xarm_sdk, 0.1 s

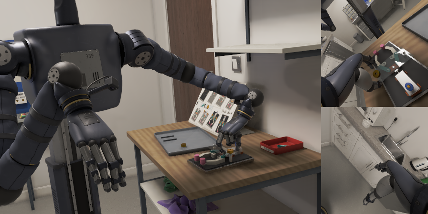R 470 -133 262, 0 0 -100, 100 0 0, 96, tips 15 -12 123, 21 106 124, 4 106 125, -13 107 122, -28 104 102. L 210 529 71, 0 0 -100, 35 94 0, 47, tips 15 -16 124, 24 -78 125, 6 -78 125, -10 -41 60, -22 -40 53. Base. Camera 1059 -403 524, -79 57 -20, 60 80 -9
right.set_servo_cartesian([469.5, -133.1, 262.1, -179.9, 0.0, 90.0])
right.set_gripper_position(850)
right.move_thumb(15.0, -11.9, 123.1)
right.move_index(21.1, 105.6, 124.2)
right.move_middle(4.0, 106.2, 125.3)
right.move_ring(-12.5, 106.7, 121.6)
right.move_little(-28.1, 104.3, 102.2)
left.set_servo_cartesian([209.7, 529.0, 70.8, -180.0, -0.1, 159.4])
left.set_gripper_position(414)
left.move_thumb(15.0, -16.1, 124.4)
left.move_index(24.0, -78.1, 124.9)
left.move_middle(6.5, -77.6, 125.0)
left.move_ring(-9.7, -41.2, 59.7)
left.move_little(-22.2, -40.3, 53.3)
base.move(0.0, 0.0, 0.0)

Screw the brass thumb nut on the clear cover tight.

right.set_servo_cartesian([469.2, -133.5, 262.2, -180.0, 0.0, 90.0])
left.set_servo_cartesian([208.9, 529.2, 70.4, -179.9, 0.0, 187.0])
left.set_gripper_position(407)
left.move_thumb(14.9, -16.3, 124.4)
left.move_index(23.7, -77.6, 125.6)
left.move_middle(6.4, -77.4, 125.5)
left.move_ring(-9.7, -41.3, 62.9)
left.move_little(-21.2, -39.8, 57.7)
base.move(-0.1, 0.0, 0.0)
